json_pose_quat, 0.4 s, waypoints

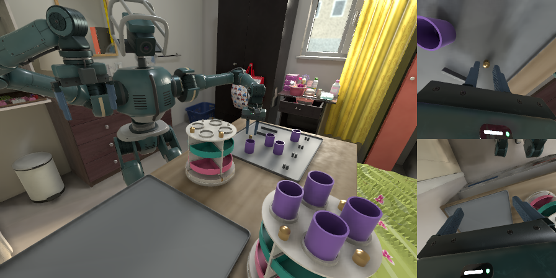R 370 -261 1068, 0 0 -100, -26 96 0, 110. L 391 394 840, 0 -1 -100, -81 -59 1, 30. Base. Camera 970 -287 1240, -72 52 -46, 57 82 2
{"right": {"position": [0.370, -0.261, 1.068], "rotation": [0.001, -0.133, 0.991, -0.001], "gripper": 0.110}, "left": {"position": [0.391, 0.394, 0.840], "rotation": [0.004, 0.891, -0.453, 0.000], "gripper": 0.030}, "base": [0.000, 0.000, 0.000]}

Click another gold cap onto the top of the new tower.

{"left": {"position": [0.391, 0.394, 0.820], "rotation": [0.002, 0.891, -0.453, 0.004], "gripper": 0.000}}
